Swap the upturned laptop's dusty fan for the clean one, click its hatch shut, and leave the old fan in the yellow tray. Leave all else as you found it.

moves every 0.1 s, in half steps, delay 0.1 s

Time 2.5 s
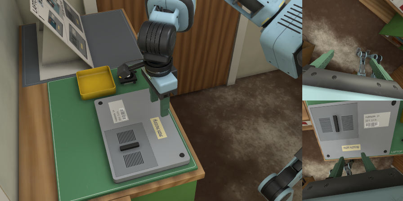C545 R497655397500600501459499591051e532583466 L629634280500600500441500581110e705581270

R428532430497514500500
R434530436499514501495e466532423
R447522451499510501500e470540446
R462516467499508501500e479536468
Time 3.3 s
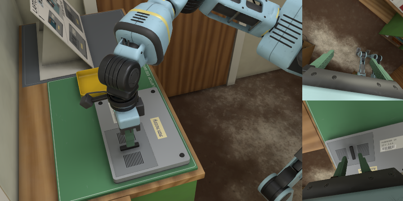C545 R479663379500600500471500596034e521591442 L629634280500600500441500581110e705581270

R499514499
R499528499
R499532499500498500500
R500530500
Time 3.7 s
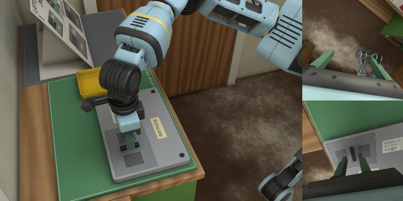C545 R479667379500600500471500596034e520592442 L629634280500600501441500581110e705581270

R500526500
R499520501
R500510500
R500504500
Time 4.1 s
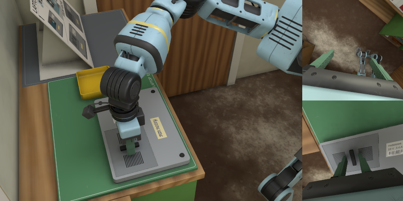C545 R479672379500600500470500595034e519594441 L629634280500600501441500581110e705581270

hold
R500500500500500500466
hold
hold
hold
